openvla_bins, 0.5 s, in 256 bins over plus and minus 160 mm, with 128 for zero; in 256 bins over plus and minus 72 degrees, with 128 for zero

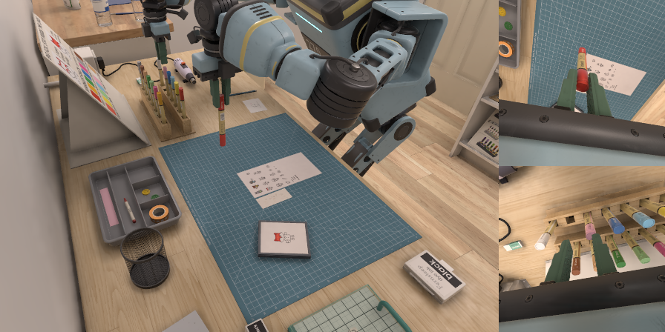R -285 -354 1130, -1 76 65, 46 58 -67, 29. L -68 -158 835, -1 76 65, 85 -34 41, 15. Base. Camera 652, 1 -76 -65

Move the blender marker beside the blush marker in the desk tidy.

107 111 169 128 128 128 66 128 128 128 128 128 128 1 128 128 128
